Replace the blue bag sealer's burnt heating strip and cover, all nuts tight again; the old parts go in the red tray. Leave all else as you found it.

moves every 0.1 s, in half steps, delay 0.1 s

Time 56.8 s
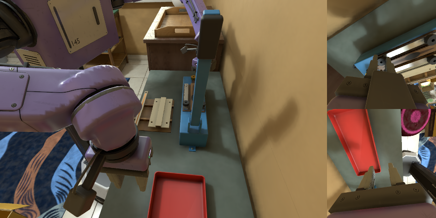C542 R482588287500600500401500512040e401514278 L538609403500600500446500416023e515523478

L498498501501368502500e499472487
L498498501501368502500e499476487
L498498501500368500500
L498498501500368500500e498472488
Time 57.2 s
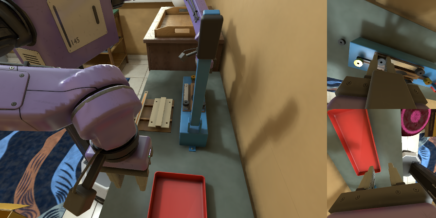C542 R482588287500600500401500512040e401514278 L538609403500600500524500403023e515518476

L498498501500374500500
L500498500500412500500
L500494500500454500500e498488497
L500490500500486500500
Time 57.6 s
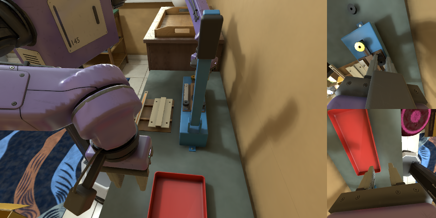C542 R482588287500600500401500512040e401514278 L538608403500600500579500438023e514514473

L498488501
L500492500
L500496500
hold
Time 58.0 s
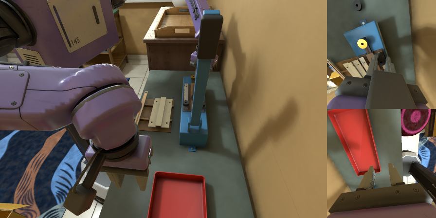C542 R482588287500600500401500512040e401514278 L537607403500600500581500441023e514513474

hold
L503480510500512500500
L506464522500528500500
L512466546500562500500e488502555
L519482570500592500500e484520573
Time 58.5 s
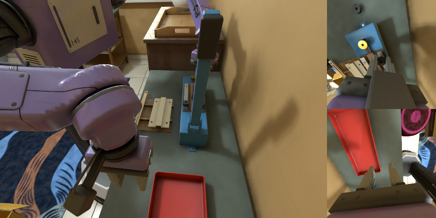C542 R482588287500600500401500512040e401514278 L538603405500600500574500433023e513512478

L524494587500612500500e479532585
L527500593500620500500e475536583
L527500593502622499500e473534575
L526502591502624499500e470534570
